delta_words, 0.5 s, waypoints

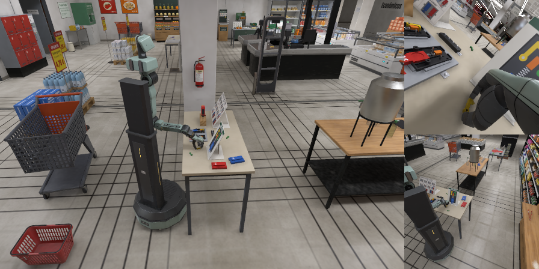R -39 1252 1813, 0 100 0, 96 0 27, 22, tips 20 27 149, 20 84 150, 8 53 78, -13 50 70. Base. Camera 2133, 0 52 85, 100 0 0

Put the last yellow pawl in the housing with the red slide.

R up 9 away 1 close 14t501507499i501493499m500501498r500503497 B500500500
